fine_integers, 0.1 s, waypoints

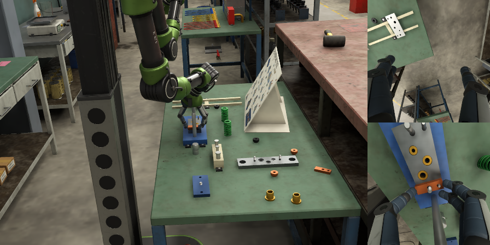R 217 143 59, 1 -3 -100, 98 -19 1, 47, tips 0 -33 146, 12 35 147, -12 27 146. L 100 619 365, -6 15 -99, -91 39 12, 126, tips 0 75 145, 12 -74 147, -12 -74 147. Base. Camera 249 -1501 822, -4 91 -41, 100 1 -6
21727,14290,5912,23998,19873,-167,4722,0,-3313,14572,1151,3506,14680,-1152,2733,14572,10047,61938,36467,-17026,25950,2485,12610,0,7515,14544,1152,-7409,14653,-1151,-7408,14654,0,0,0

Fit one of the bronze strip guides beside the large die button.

21716,14282,5578,24007,19874,-124,3184,0,-2740,14426,1151,2537,14494,-1152,2759,14570,10020,61926,36454,-17016,25934,2582,12610,0,7519,14542,1152,-7410,14652,-1152,-7410,14652,13,-14,-4
